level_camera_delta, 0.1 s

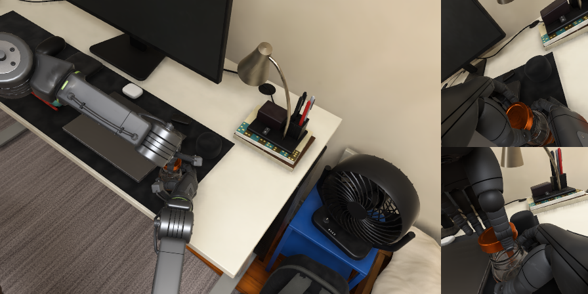R -44 785 545, -55 50 67, 77 0 63, 55, tips 13 5 104, 18 72 105, 3 74 105, -10 71 102, -23 72 92. L -39 727 545, 0 100 0, -9 0 -100, 42, tips 12 -13 104, 18 -67 105, 3 -68 105, -11 -63 102, -23 -62 92. Camera 824, 8 77 63, 99 -11 0

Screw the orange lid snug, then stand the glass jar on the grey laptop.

R500500500500500500484t500506500i500497500m500499500r500499500l500498500 L500502500499499500485t503466489i499520496m500513497r501505499l500500500
